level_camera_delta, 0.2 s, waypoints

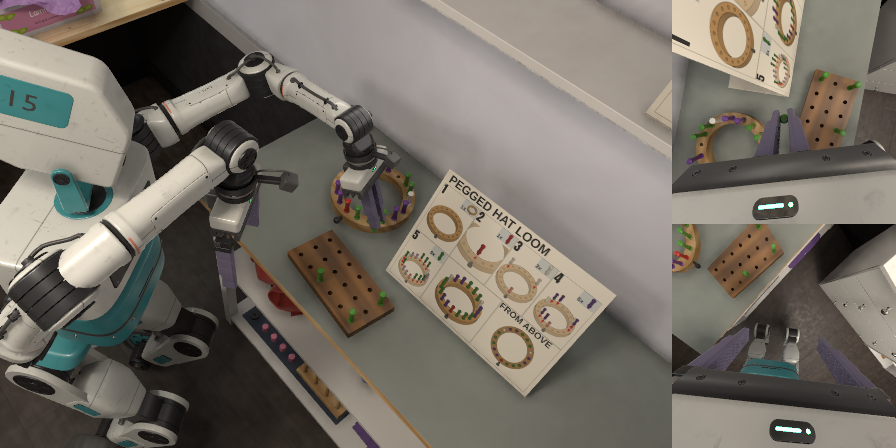R -105 862 599, 0 100 0, -19 0 -98, 128. L 171 1028 814, 29 94 -18, -50 -1 -86, 14. Base. Camera 1178, 6 79 61, 100 -8 0

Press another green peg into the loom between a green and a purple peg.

R500500500 L508498553501497500486 B500500500
